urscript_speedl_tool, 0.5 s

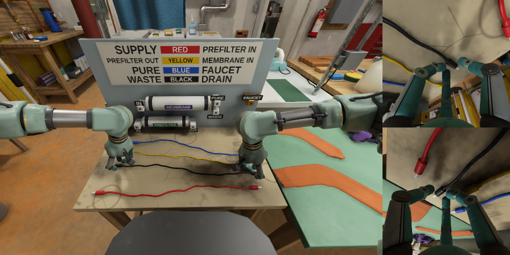R 243 501 324, 28 96 1, -16 3 99, 18, tips 0 -35 146, 7 4 147, -7 4 147. L -292 501 359, -28 96 5, -29 -3 -96, 19, tips 0 36 147, 8 -4 147, -8 -4 147. Base. Head 0 41. Camera 527, 0 66 75, 100 0 0

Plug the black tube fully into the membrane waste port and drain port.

speedl(in_tool([0.006, 0.002, 0.015, -0.02, 0.01, 0.00]), a=5) # right
rq_move(222) # right
set_thumb([0.000, 0.000, 0.000]) # right
set_index([0.003, 0.004, 0.002]) # right
set_middle([0.000, 0.000, 0.000]) # right
speedl(in_tool([0.008, -0.003, 0.016, 0.00, 0.00, 0.00]), a=5) # left
rq_move(221) # left
set_thumb([0.000, 0.000, 0.000]) # left
set_index([0.002, -0.002, 0.004]) # left
set_middle([0.000, 0.000, 0.000]) # left
set_base([0.000, 0.000, 0.000])
set_head([0.00, 0.00])
